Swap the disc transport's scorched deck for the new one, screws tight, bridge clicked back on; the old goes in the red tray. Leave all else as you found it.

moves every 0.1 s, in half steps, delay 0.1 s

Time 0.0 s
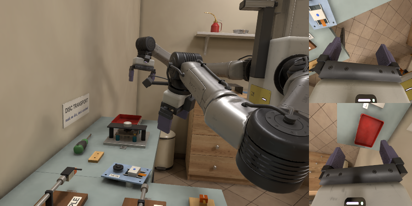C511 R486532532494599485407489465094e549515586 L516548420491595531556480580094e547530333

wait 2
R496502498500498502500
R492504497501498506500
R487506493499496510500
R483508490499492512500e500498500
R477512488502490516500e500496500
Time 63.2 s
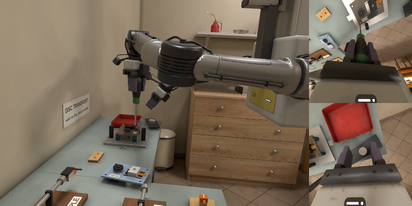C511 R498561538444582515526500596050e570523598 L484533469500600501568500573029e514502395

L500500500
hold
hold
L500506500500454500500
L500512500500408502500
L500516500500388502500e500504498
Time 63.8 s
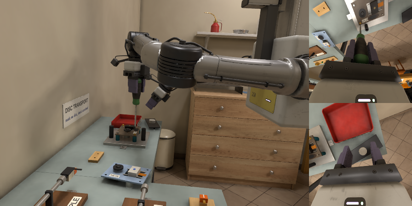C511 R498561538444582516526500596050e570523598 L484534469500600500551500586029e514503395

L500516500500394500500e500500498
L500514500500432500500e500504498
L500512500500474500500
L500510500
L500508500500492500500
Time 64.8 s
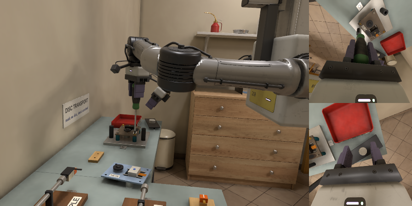C511 R498562538444582515526500596050e570523598 L484538469500600500435500576029e514506395

L500506500500384500500
L502506500500384502500
L500506500500384500500e500498498
L500506500500382500500
L500506500500382500500
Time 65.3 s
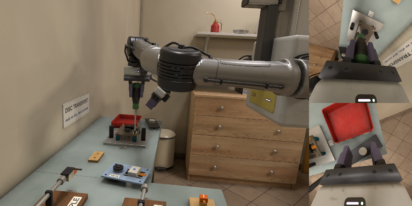C511 R498561538444582516526500596050e570522598 L484538469500600499402500481029e514506395

L500506500500384500500
L500506500500384500500
L500506500500384500500e502500496
L502506500500384502500
L502506500500384502500
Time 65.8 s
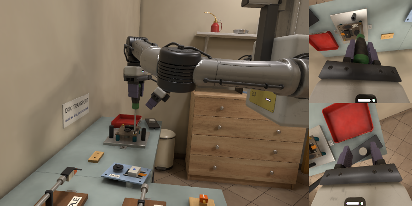C511 R498562538444582515526500596050e570522598 L484538469501600500469500405029e514506395

L502506500500384502500
L500506500500384500500
L500506500500384500500e502502494
L500506500500384500500
L502506500500384502500
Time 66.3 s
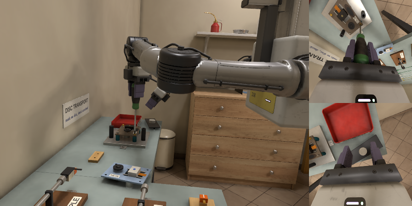C511 R498562538444582515526500596050e570523598 L484538469501600500567500426029e514507395

L502506500500384502500
L500506500500390500500e500504498
L500506500500430500500
L500506500
L500506500500496502500
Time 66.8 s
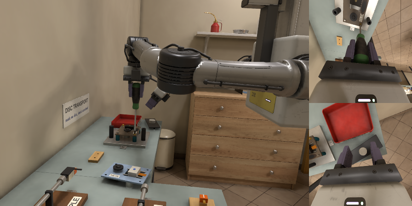C511 R498561538444582516526500596050e570522598 L484538469500600501600500500029e514507394

hold
hold
L500498500500506500500
L500490500500518500500
L500490500500558502500
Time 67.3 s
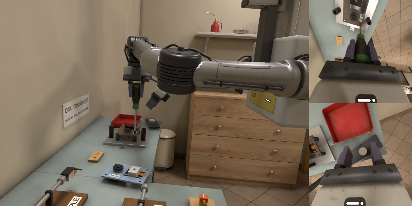C511 R498562538444582516526500596050e570523598 L484538469500600501600500498029e514507394

L500494500500598500500
L500498500500618500500e500494500
L500498500500622500500
L498498498500624500500
L498500500500624498500
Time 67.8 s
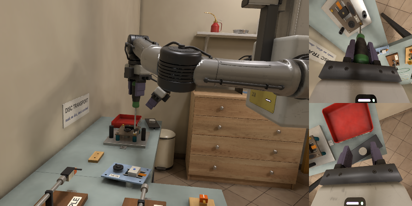C511 R498561538444582516526500596050e570522598 L484536469500600500558500419029e514506394

L500500500500622498500e500494502
L500500500500622500500
L500500500500622500500
L500502500500624500500
L500500502500624500500
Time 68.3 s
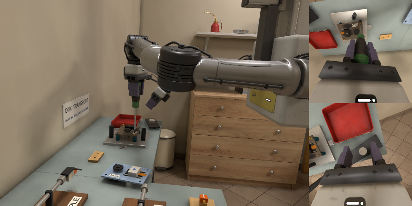C511 R498562538444582516526500596050e570522598 L484536469501600500453500412029e514505395

L500498500500624500500e500492500
L500498500500622500500
L500500500500622500500
L500502500500624500500
L500500502500624500500
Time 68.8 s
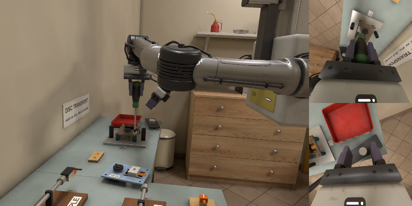C511 R498562538444582516526500596050e570522598 L484536469500600499400500505029e514505395

L500498500500622500500e500496500
L500500500500622500500
L500500500500624500500
L500498500500622500500e500492498
L500502500500616500500
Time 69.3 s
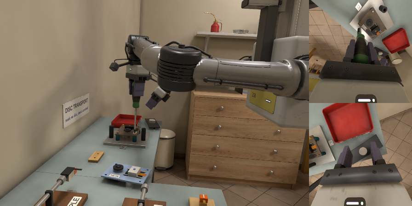C511 R498561538444582515526500596050e570523598 L484536469499600499461500592029e514505395

L500504500500602500500
L500510500500562500500
L500510500500516500500
L500508498500454500500
L498504498500406500500
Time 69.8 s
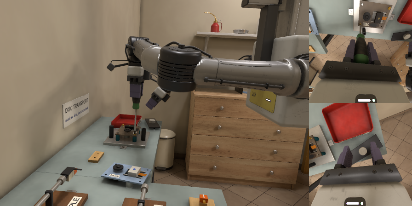C511 R498562538444582516526500596050e570522598 L484538469499600500514500599029e514505395

L500504500500380500500e500502502
L500504500500374500500
L500504500500376500500
L500504500500376500500e500500500
L500504500498374500500
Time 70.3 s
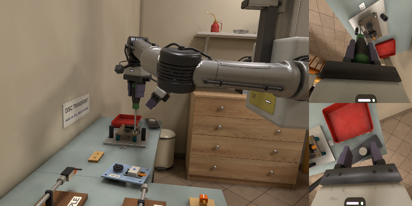C511 R498561538444582515526500596050e570523598 L484538469500600500420500560029e514506395

L500504500500374500500
L500504500500376500500
L500504500500376500500e500502500
L500504500500374500500
L500504500500374500500
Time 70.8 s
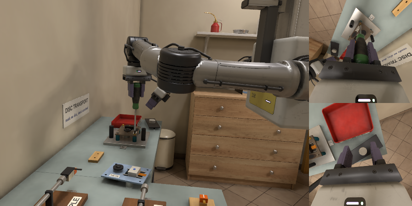C511 R498562538444582515526500596050e570523598 L484538469501600499411500455029e514506395

L500504500500376502500
L500504500500376502500e500498496
L500504500500376500500
L500504500500376500500
L500504500500376500500
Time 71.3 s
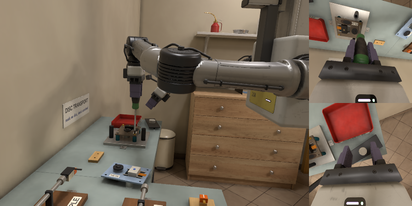C511 R498561538444582516526500596050e570522598 L484538469501600500502500400029e514507395

L502504500500376502500
L502504500500376502500e498504496
L500504500500376500500
L500504500500376500500
L500504500500384500500e498500498
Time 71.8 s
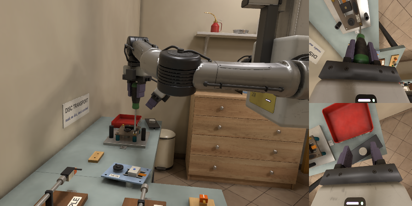C511 R498561538444582515526500596050e570522598 L484538469501600501591500458029e514508395

L500504500500426502500
L500504500500470502500
hold
hold
L500496500500506500500
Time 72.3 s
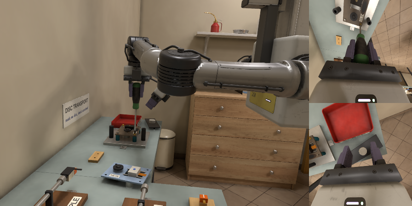C511 R498562538444582516526500596050e570522598 L484538469500600501600500501029e514508394

L500490500500520500500
L500488500500558500500
L498494500500598500500
L498498500500620500500
L500500500500624500500e500496502
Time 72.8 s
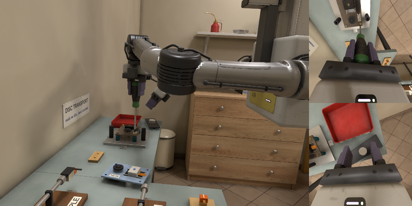C511 R498561538444582516526500596050e570522598 L484536469501600501588500452029e514507395

L500500500500622500500
L500498500500622500500
L500498500500624500500e500492500
L500500500500624500500
L498500500500622500500
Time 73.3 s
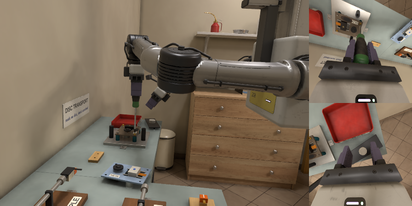C511 R498561538444582516526500596050e570523598 L484536469501600500495500400029e514506395

L500502500500622500500
L500500500500622500500
L500500500500624500500e500492500
L500498502500624500500
L500498500500622500500
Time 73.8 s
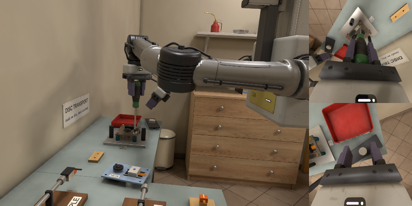C511 R498562538444582515526500596050e570522598 L484536469500600499408500461029e514506395

L500500500500622500500
L500500500500624500500
L500500500500624500500e500496498
L500500500500622500500
L500500500500622500500
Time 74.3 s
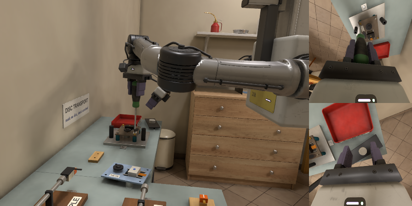C511 R498561538444582516526500596050e570522598 L484536469500600499425500566029e514506395

L500500500500622500500
L500500500500616500500e500498500
L500504500500602500500
L500508500500564500500
L500510500500516500500
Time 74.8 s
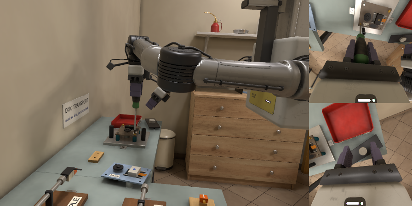C511 R498561538444582515526500596050e570523598 L484537469499600500515500599029e514506395

L500508500500454500500e500498498
L500506500500404500500e500500500
L500504500500380500500
L500504500500378500500
L500504500500378500500e500500500
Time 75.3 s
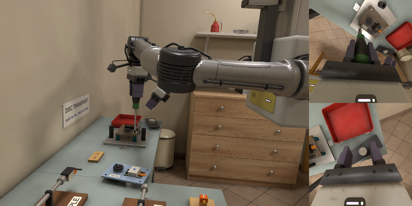C511 R498562538444582516526500596050e570523598 L484538469500600500453500588029e514506395

L500504500500376500500
L500504500500376500500
L500504500500378500500
Re500500502 L500504500500378500500e500502500
L500504500500376500500
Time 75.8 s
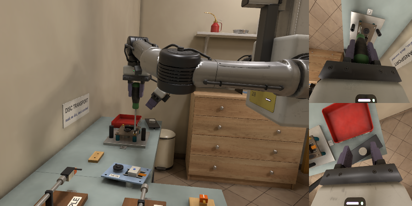C511 R498562538444582516526500596050e570522598 L484538469500600499400500497029e514507395

L500504500500376500500
L500504500500376502500
L500504500500378502500e500502498
L500504500500378502500
L500504500500378500500
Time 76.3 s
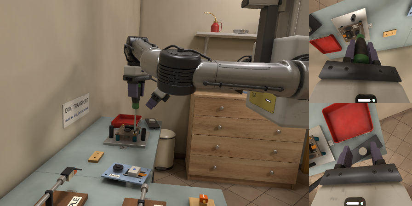C511 R498561538444582516526500596050e570522598 L484538469501600500458500409029e514507395

L500504500500376500500e498504498
L500504500500376502500
L500502500500376502500
L500502500500376502500
L500502500500376502500e500500496
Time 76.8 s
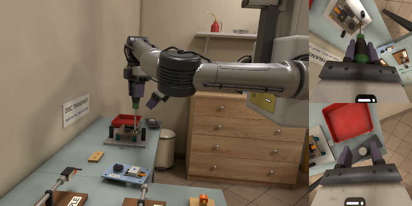C511 R498562538444582516526500596050e570522598 L484537469501600501564500423029e514508395

L500502500500378500500
L500502500500386500500
L500502500500426500500
hold
hold
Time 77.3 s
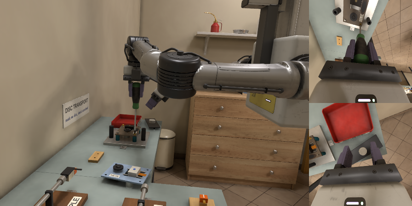C511 R498561538444582516526500596050e570522598 L484537469500600501600500501029e514509395

hold
L500496500498506502500
L500488500498518502500
Re500500500 L500488500500558500500e500478498
L498494500500600500500e500468498
L498498498500620500500
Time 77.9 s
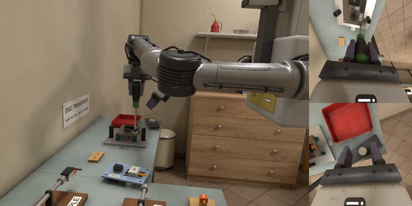C511 R498561538444582516526500596050e570522598 L484536469500600501598500482029e514507395

L500498500500622500500
L500500500500622500500e500494500
Re502508500 L500500502500624500500
L500498500500624500500
L500498500500624500500
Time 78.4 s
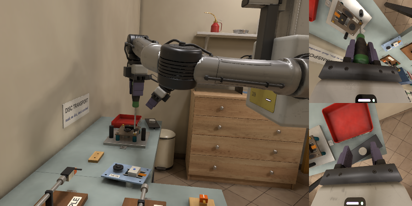C511 R498561538444582515526500596050e570522598 L484536469500600500528500404029e514504394

L500498500500622500500
L500500502500622500500
L500500500500622500500e500492500
L500500500500624500500
L498500500500624500500
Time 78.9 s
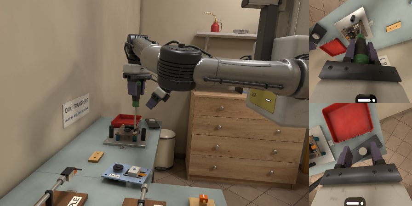C511 R498561538444582516526500596050e570523598 L484536469501600500426500433029e514504395

L500500500500624500500
L500500500500622500500
L500500500500622500500e500494500
L500500500500624500500
L500498500500624502500
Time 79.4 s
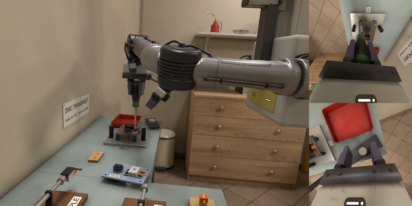C511 R498562538444582515526500596050e570523598 L484536469500600499407500537029e514504395

L500498500500622500500
L500500500500620500500
L500502500500616500500e500496498
L500506500500602500500
L500508500500564500500
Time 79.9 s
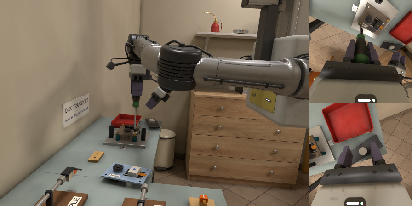C511 R498561538444582516526500596050e570523598 L484536469499600500491500600029e514504395

L500510500500516500500
L500506500500454500500
L500504500500406500500
L500502500500382500500e500502502
L500502500500378500500
